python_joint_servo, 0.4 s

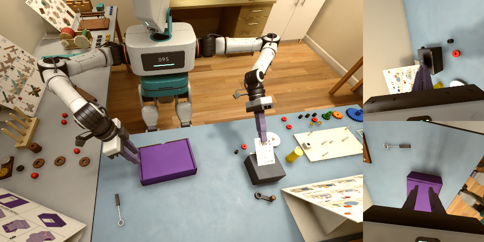R joints 114 36 -106 76 -59 78 -58, 561 -156 130, 8 31 -95, -99 -7 -11, 35. L joints 123 81 -120 123 -129 52 -32, 563 368 138, 83 2 -56, -56 -1 -83, 0. Torso joints 229. Base. Camera 880 -29 771, -58 9 -81, 15 99 1
right.servo_j([1.983, 0.624, -1.855, 1.326, -1.037, 1.358, -1.017])
right.gripper.move(0.035)
left.servo_j([2.153, 1.419, -2.090, 2.152, -2.245, 0.907, -0.560])
left.gripper.move(0.000)
torso.move(0.229)
base.move(0.000, 0.000, 0.000)

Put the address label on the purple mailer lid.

right.servo_j([1.982, 0.625, -1.855, 1.327, -1.038, 1.357, -1.016])
left.servo_j([2.185, 1.247, -2.010, 2.283, -2.235, 1.116, -0.323])
